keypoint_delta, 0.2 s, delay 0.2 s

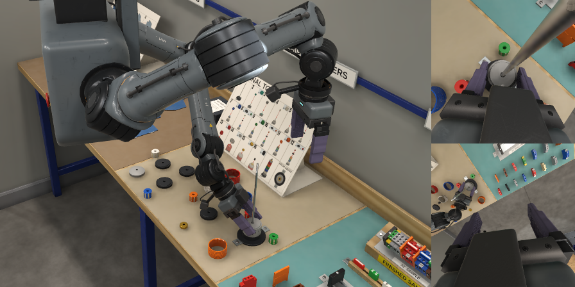R 221 672 1017, 0 100 0, 27 0 -96, 94. L 144 1108 1239, 64 73 -23, -35 1 -94, 58. Base. Camera 1160, 2 55 83, 100 -3 0

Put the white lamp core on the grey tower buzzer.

R500500500 L495498502496501492502501509 B500500500
